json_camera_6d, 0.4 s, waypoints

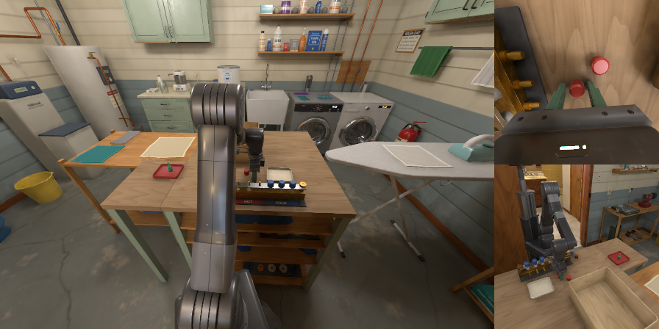R 37 63 837, 0 81 58, 5 -58 81, 42. Base. Camera 1415, 0 -81 -58
{"arm": {"position": [0.037, 0.063, 0.837], "rotation": [-0.999, -0.032, 0.042, 0.052, -0.579, 0.813], "gripper": 0.042}, "base": [0.000, 0.000, 0.000]}

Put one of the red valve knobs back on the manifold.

{"arm": {"position": [0.037, 0.063, 0.837], "rotation": [-0.999, -0.033, 0.041, 0.052, -0.585, 0.810], "gripper": 0.002}, "base": [0.000, 0.000, 0.000]}
